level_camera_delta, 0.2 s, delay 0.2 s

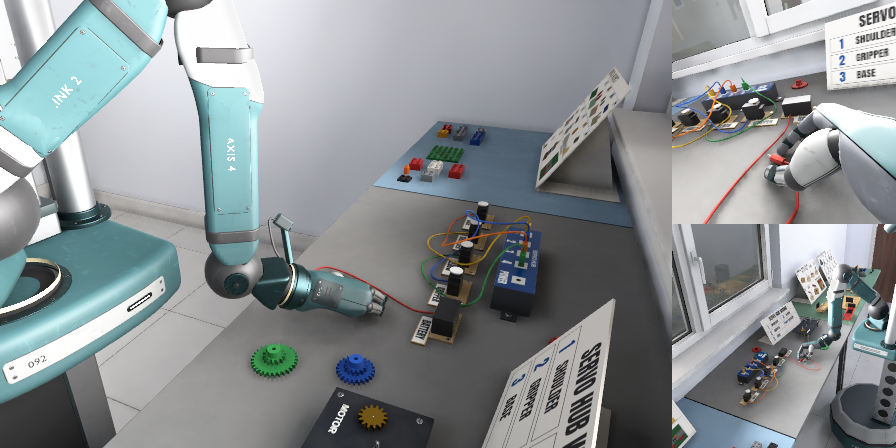R 57 440 641, 43 57 70, 85 0 -52, 11, tips 16 29 124, 16 65 125, 7 44 74. Base. Camera 452, 0 44 90, 100 -1 0

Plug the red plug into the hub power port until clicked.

R500503500499500501494t498505500i500496500m500500500
